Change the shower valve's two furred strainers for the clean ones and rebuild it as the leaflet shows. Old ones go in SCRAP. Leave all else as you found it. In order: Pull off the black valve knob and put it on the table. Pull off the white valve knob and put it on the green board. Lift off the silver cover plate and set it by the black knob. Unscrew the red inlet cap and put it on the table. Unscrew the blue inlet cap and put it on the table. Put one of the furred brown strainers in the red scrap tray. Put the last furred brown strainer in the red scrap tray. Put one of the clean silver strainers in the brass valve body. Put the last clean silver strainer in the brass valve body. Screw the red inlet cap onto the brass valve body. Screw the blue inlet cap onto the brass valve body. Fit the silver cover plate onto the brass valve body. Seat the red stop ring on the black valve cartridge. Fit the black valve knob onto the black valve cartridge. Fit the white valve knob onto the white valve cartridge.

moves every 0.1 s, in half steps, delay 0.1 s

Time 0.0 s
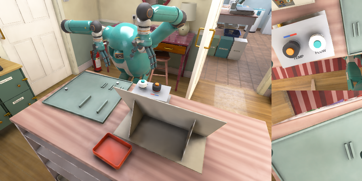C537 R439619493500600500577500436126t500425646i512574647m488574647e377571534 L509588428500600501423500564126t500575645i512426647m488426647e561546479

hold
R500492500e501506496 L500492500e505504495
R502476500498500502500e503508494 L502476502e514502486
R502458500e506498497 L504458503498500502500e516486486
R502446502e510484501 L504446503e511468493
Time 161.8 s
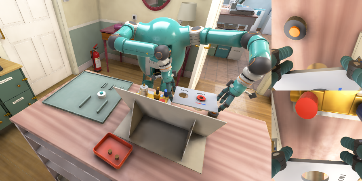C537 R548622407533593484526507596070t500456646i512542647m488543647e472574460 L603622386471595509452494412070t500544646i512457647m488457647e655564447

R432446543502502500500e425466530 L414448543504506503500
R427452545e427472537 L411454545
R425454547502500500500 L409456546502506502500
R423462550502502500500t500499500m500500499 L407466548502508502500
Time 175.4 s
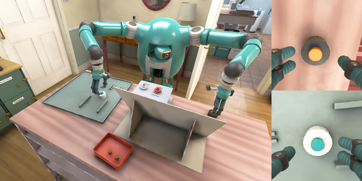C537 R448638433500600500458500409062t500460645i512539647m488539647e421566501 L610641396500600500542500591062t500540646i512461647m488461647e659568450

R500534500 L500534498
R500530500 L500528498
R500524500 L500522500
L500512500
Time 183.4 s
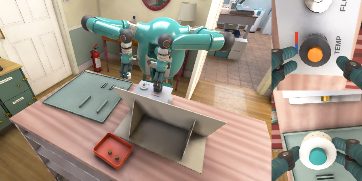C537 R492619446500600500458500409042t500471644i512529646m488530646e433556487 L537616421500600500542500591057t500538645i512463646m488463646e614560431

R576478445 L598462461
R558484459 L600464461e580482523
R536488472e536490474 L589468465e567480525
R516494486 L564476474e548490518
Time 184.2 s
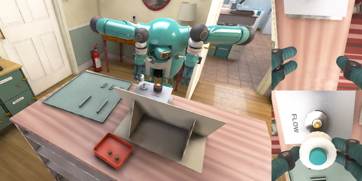C537 R507614434500600500458500409042t500471644i512529646m488530646e446554476 L566604409500600500542500591057t500538645i512463646m488463646e635556437

hold
R502502498
R513506494
R526510487
R532514484
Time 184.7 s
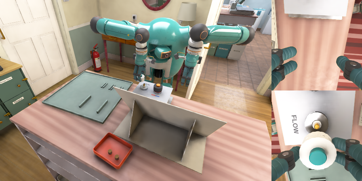C537 R509614434500600500458500409042t500471644i512529646m488530646e447555475 L566604409500600500542500591057t500538645i512463646m488463646e635556437

R530518486
R517520492
R506520499
R502522502
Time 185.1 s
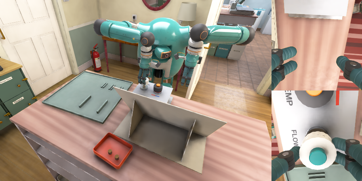C537 R514619431500600500458500409042t500471644i512529646m488530646e452557471 L566604409500600500542500591057t500538645i512463646m488463646e634556437

R500522500
R500524500
R500524500
R500526500
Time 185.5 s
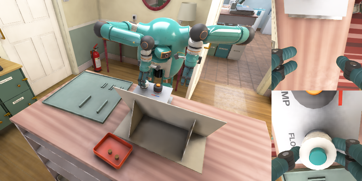C537 R514623431500600500458500409042t500471644i512529646m488530646e452559470 L565604409500600500542500591057t500538645i512463646m488463646e634556437

R500532500
R500532500
hold
hold
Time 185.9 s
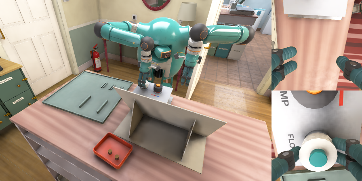C537 R514624431500600499458499409041t500471644i512529646m488530645e451560470 L566604410500600500542500591057t500538645i512463646m488463646e634556437

hold
R500518500
R500508500e502496500
R500498500
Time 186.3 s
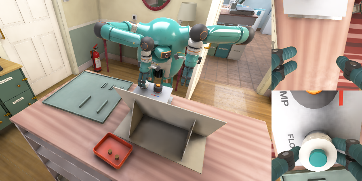C537 R514624431500600500458500409041t500471644i512529646m488530646e452559470 L566605410500600500542500591057t500538645i512463646m488463646e634556437

R500492500
R502492500
hold
hold
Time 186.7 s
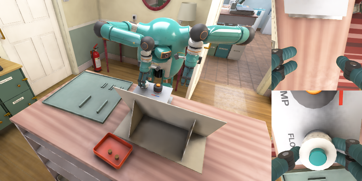C537 R514623431499600500458500409042t500471644i512529646m488530646e452559471 L566604409500600500542500591057t500538645i512463646m488463646e635556437

hold
Rt500525491i500480494m500479494
Rt500509498i500493499m500493499
Rt500499500i500501500m500501500
Rt500498500i500502500m500502500
Rt500497500i500503500m500503500
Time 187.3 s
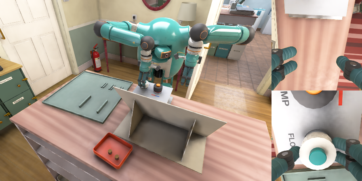C537 R514623431500600500458500409045t500469645i512530646m488532646e452559471 L565604409500600500542500591057t500538645i512463646m488463646e635556437

R500500500t500496500i500504500m500503500
Rt500495500i500505500m500505500
Rm500504500
Rt500497500i500503500m500502500
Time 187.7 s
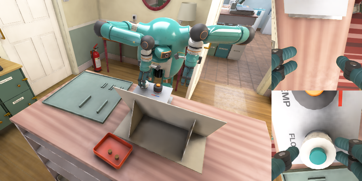C537 R515622431500600500458500409054t500464645i512535646m488536646e452558471 L566604409500600500542500591057t500538645i512463646m488463646e635556437

hold
R500498500
R498480500
R494460503
R474456513
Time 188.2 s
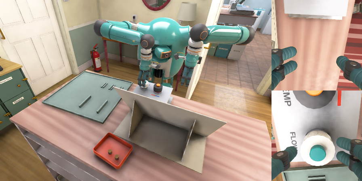C537 R514619431500600500458500409057t500462645i512536646m488537646e452558471 L566604409500600500542500591057t500538645i512463646m488463646e634556437

R448460527
R420464540
R403466550e424478573
R404470552
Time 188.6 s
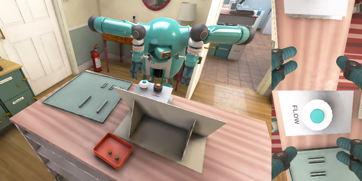C537 R501611438500600500458500409057t500462645i512537646m488537646e442554479 L566604409500600500542500591057t500538645i512463646m488463646e635556437

R415472545
R435480534
R457488523
R480494512
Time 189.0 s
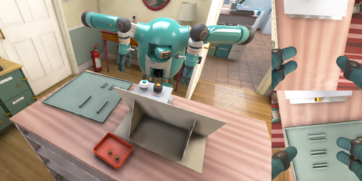C537 R484605447500600500458500409057t500462645i512537646m488537646e429551495 L566604409500600500542500591057t500538645i512463646m488463646e635556437

hold
hold
hold
hold
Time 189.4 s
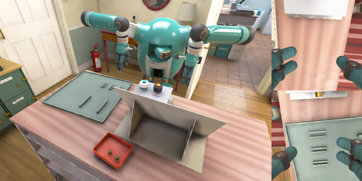C537 R483605448500600500458500409057t500462645i512537646m488537646e427551497 L566604409500600500542500591057t500538645i512463646m488463646e635556437

hold
hold
hold
hold
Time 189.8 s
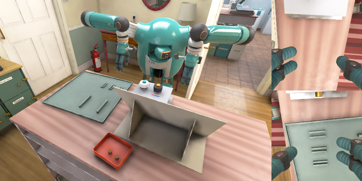C537 R483605448500600500458500409057t500462645i512537646m488537646e427551497 L566604409500600500542500591057t500538645i512463646m488463646e634556437

hold
hold
hold
hold
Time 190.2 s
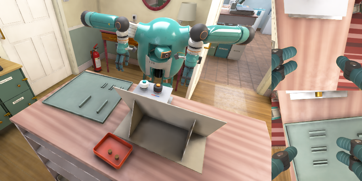C537 R483605448500600500458500409057t500462645i512537646m488537646e427551497 L566604409500600500542500591057t500538645i512463646m488463646e634556437

done
